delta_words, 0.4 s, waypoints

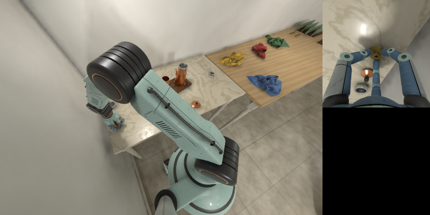R -294 678 273, 1 100 -1, -96 1 -27, 28, tips 0 -22 147, 19 11 147, -19 11 147. Base. Camera 701, 0 86 51, 100 0 0

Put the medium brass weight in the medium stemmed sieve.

R down 2 tipaway 0 open 1t500499500i500500500m500500500 B501500500
